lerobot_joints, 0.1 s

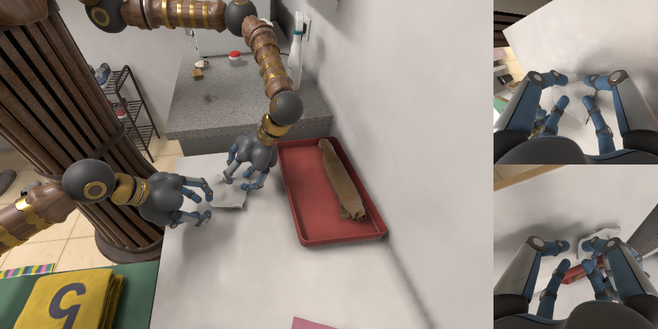R joints 75 76 -103 137 60 -56 10, 571 -172 879, 40 45 -80, 43 67 60, 40, tips 0 -30 179, 29 0 179, 0 30 179, -29 0 179. L joints 20 87 -102 80 117 -83 -66, 626 -23 854, -44 -17 -88, 43 82 -37, 48, tips 0 34 179, 34 0 179, 0 -34 179, -33 0 179. Torso joints 250. Base. Camera 834 -444 1419, -26 62 -74, 94 33 -5
{"right_j1.pos": 75.1, "right_j2.pos": 75.7, "right_j3.pos": -103.0, "right_j4.pos": 136.5, "right_j5.pos": 60.3, "right_j6.pos": -55.8, "right_j7.pos": 10.3, "right_grip.pos": 21, "right_thumb_x.pos": 0.0, "right_thumb_y.pos": -30.0, "right_thumb_z.pos": 178.7, "right_index_x.pos": 29.3, "right_index_y.pos": 0.1, "right_index_z.pos": 179.0, "right_middle_x.pos": 0.2, "right_middle_y.pos": 30.0, "right_middle_z.pos": 178.8, "right_ring_x.pos": -29.5, "right_ring_y.pos": -0.1, "right_ring_z.pos": 179.2, "left_j1.pos": 20.0, "left_j2.pos": 87.3, "left_j3.pos": -102.4, "left_j4.pos": 80.3, "left_j5.pos": 117.4, "left_j6.pos": -82.8, "left_j7.pos": -65.6, "left_grip.pos": 25, "left_thumb_x.pos": 0.0, "left_thumb_y.pos": 34.0, "left_thumb_z.pos": 178.7, "left_index_x.pos": 34.1, "left_index_y.pos": -0.1, "left_index_z.pos": 179.1, "left_middle_x.pos": 0.1, "left_middle_y.pos": -33.6, "left_middle_z.pos": 178.7, "left_ring_x.pos": -33.4, "left_ring_y.pos": 0.0, "left_ring_z.pos": 178.9, "t1.pos": 249.7, "forward.pos": 0.0, "left.pos": 0.0, "turn_left.pos": 0.0}

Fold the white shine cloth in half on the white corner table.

{"right_j1.pos": 75.1, "right_j2.pos": 75.7, "right_j3.pos": -103.0, "right_j4.pos": 136.5, "right_j5.pos": 60.3, "right_j6.pos": -55.8, "right_j7.pos": 10.3, "right_grip.pos": 21, "right_thumb_x.pos": 0.0, "right_thumb_y.pos": -30.9, "right_thumb_z.pos": 179.3, "right_index_x.pos": 29.5, "right_index_y.pos": 0.1, "right_index_z.pos": 178.9, "right_middle_x.pos": 0.2, "right_middle_y.pos": 30.1, "right_middle_z.pos": 178.7, "right_ring_x.pos": -29.3, "right_ring_y.pos": -0.1, "right_ring_z.pos": 179.1, "left_j1.pos": 20.0, "left_j2.pos": 87.1, "left_j3.pos": -102.5, "left_j4.pos": 80.3, "left_j5.pos": 117.2, "left_j6.pos": -82.7, "left_j7.pos": -65.7, "left_grip.pos": 24, "left_thumb_x.pos": 0.0, "left_thumb_y.pos": 33.8, "left_thumb_z.pos": 178.5, "left_index_x.pos": 33.8, "left_index_y.pos": -0.1, "left_index_z.pos": 178.5, "left_middle_x.pos": 0.0, "left_middle_y.pos": -33.4, "left_middle_z.pos": 178.1, "left_ring_x.pos": -33.3, "left_ring_y.pos": 0.0, "left_ring_z.pos": 178.3, "t1.pos": 249.7, "forward.pos": 0.0, "left.pos": 0.0, "turn_left.pos": 0.0}
